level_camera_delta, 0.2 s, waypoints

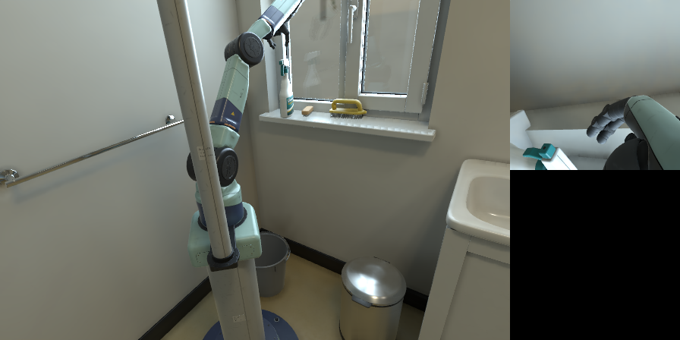R 104 65 1353, 18 88 45, -93 0 37, 42, tips 15 19 124, 24 75 126, 6 76 125, -10 40 66, -21 39 59. Camera 1329, -5 44 90, 99 10 0

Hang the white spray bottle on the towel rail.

R504515509500500500501t500500500i500501500m500500500r500500500l500500499
